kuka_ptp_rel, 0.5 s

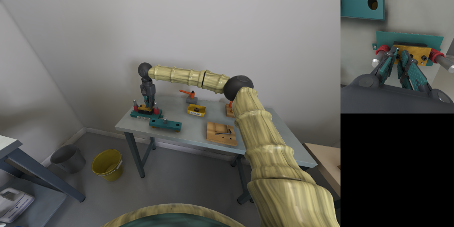R joints 100 19 87 83 99 91 -84, 807 62 946, 0 0 -100, 52 85 0, 14. Torso joints 524. Camera 136 -9 1385, 78 -8 -62, -10 -99 0

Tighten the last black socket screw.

PTP_REL {A1 -1.60, A2 0.02, A3 2.16, A4 0.06, A5 -1.72, A6 1.51, A7 -53.38}
